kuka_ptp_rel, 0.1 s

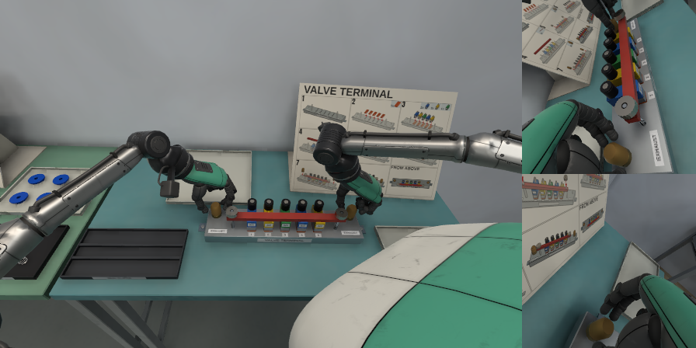R joints 144 12 -121 90 113 -105 152, 513 -87 66, -2 1 -100, 1 -100 -1, 33, tips 15 23 124, 24 70 125, 7 71 125, -10 41 64, -22 40 57. L joints 137 73 -113 105 123 -66 -41, 512 248 61, -2 1 -100, -38 93 1, 33, tips 15 -23 124, 24 -70 125, 6 -71 125, -10 -41 63, -22 -39 57. Torso joints 129. Base. Camera 121 160 535, 73 -3 -68, -1 -100 4

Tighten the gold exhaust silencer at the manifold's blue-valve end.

R: PTP_REL {A1 1.68, A2 2.67, A3 0.15, A4 4.98, A5 -4.60, A6 4.14, A7 -7.44}
R: GRIP(32.6)
R: SET_little({little_x -0.7, little_y -0.5, little_z 1.0})
L: PTP_REL {A1 1.86, A2 1.54, A3 -0.82, A4 4.26, A5 -8.89, A6 1.22, A7 15.73}
L: GRIP(33.2)
L: SET_little({little_x -0.6, little_y 0.1, little_z 1.4})
